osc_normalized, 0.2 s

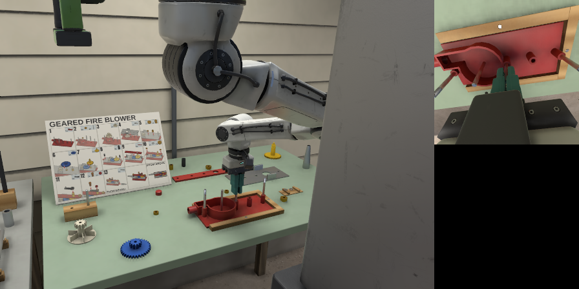R 675 -296 84, 0 -1 -100, 2 -100 1, 7. Base. Camera -209 242 609, 84 -43 -33, -45 -89 4

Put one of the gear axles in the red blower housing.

[0.001, 0.001, -0.019, 0.000, 0.000, 0.000, 1.00, 0.000, 0.000, 0.000]
